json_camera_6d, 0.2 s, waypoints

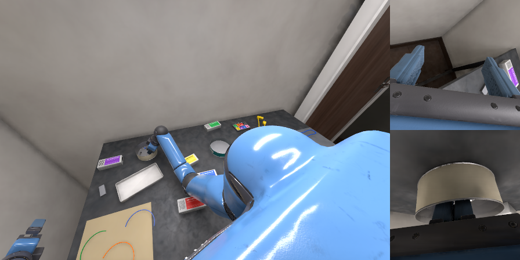R -296 142 858, -49 58 65, -20 65 -74, 8. L -557 368 436, -64 10 76, 26 -90 34, 94. Base. Head -46 41. Camera 694, 0 -75 -66
{"right": {"position": [-0.296, 0.142, 0.858], "rotation": [0.846, 0.495, 0.199, -0.205, 0.645, -0.736], "gripper": 0.008}, "left": {"position": [-0.557, 0.368, 0.436], "rotation": [-0.720, -0.415, -0.556, 0.258, -0.904, 0.340], "gripper": 0.094}, "base": [0.000, 0.000, 0.000], "head": [-0.808, 0.722]}

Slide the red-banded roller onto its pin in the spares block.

{"right": {"position": [-0.286, 0.098, 0.833], "rotation": [0.883, 0.464, 0.076, -0.264, 0.623, -0.736], "gripper": 0.000}, "left": {"position": [-0.557, 0.368, 0.437], "rotation": [-0.720, -0.415, -0.556, 0.258, -0.904, 0.341], "gripper": 0.094}, "base": [0.000, 0.000, 0.000], "head": [-0.791, 0.727]}
